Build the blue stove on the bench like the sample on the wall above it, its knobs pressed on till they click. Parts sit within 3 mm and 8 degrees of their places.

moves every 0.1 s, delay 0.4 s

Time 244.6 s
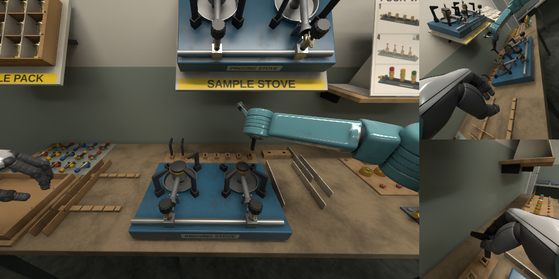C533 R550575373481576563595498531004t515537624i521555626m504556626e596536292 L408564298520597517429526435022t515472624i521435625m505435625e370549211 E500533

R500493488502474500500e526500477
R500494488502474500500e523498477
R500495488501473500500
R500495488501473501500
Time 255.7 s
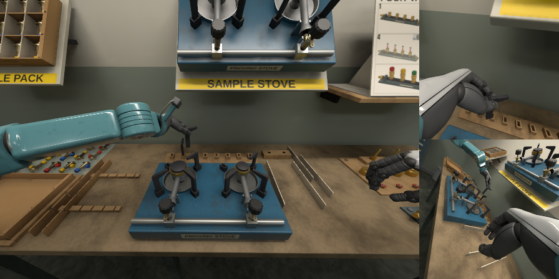C533 R601564299481597517428474564022t515528624i521565625m504566626e639544210 L484563361563568538549503413004t515463625i522446626m504444626e402538286 E500533

L522503493501527498500e509502506
L522503494501526498500e513510509
L522503494501526499500
L522504494501526499500
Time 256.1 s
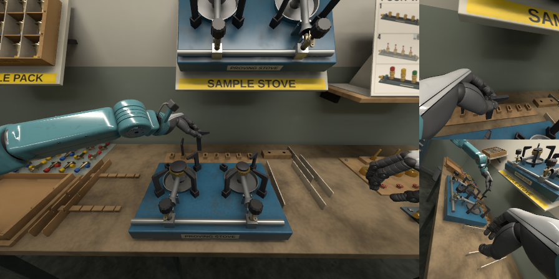C533 R601564299481597517428474564022t515528624i521565625m504566626e639544210 L494563356573567515517503402004t515463625i522446626m504444626e402538285 E500533

L521505493501527499500
L520506493500526499500
L518507494500522500500
L514508495501517500500
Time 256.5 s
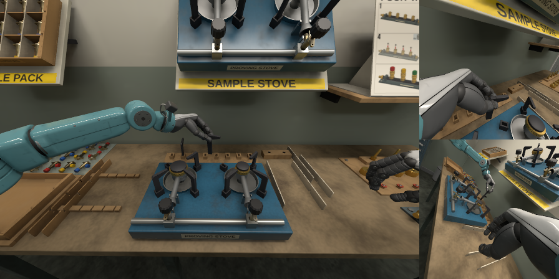C533 R601564299481597517428474564022t515528624i521565625m504566626e639544210 L503563353575565486478505403004t515463625i522446626m504444626e408542289 E500533

L508509497501512500500
L504508499501507501500
L502505499
L501503500
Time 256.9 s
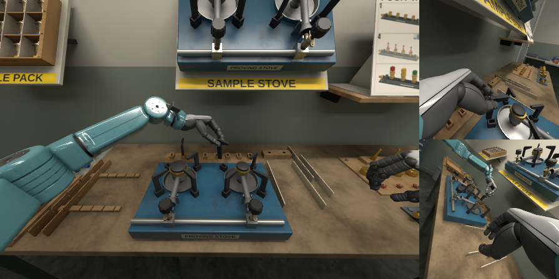C533 R601564299481597517428474564022t515528624i521565625m504566626e639544210 L513566349563564457440505420004t515463625i522446626m504443626e423551295 E500533

L500502500500500500500
hold
hold
hold
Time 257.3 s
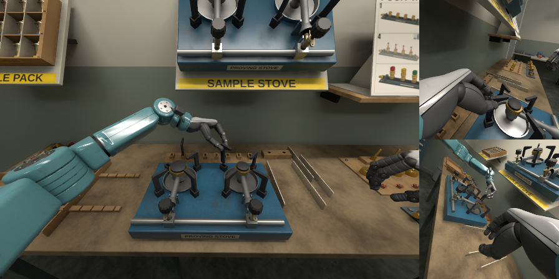C533 R601564299481597517428474564022t515528624i521565625m504566626e639544210 L515569347557565450431506428004t515463625i522446626m504443626e429552297 E500533

L501500500499499502500
L503501501498497503500
L504502501498497503500
L503502500499497503500
